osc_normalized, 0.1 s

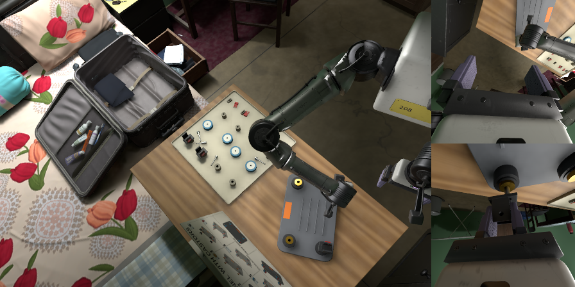R 290 -152 95, -47 -12 -87, 26 -97 0, 27. L 369 -18 465, 0 0 -100, 0 -100 0, 94. Base. Camera 753 -222 1299, -31 -33 -89, -48 87 -15

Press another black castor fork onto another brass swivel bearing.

[0.001, 0.001, -0.012, 0.000, 0.000, 0.000, 0.99, 0.000, 0.000, 0.000, 0.000, 0.000, 0.000, -1.00, 0.000, 0.000, 0.000]
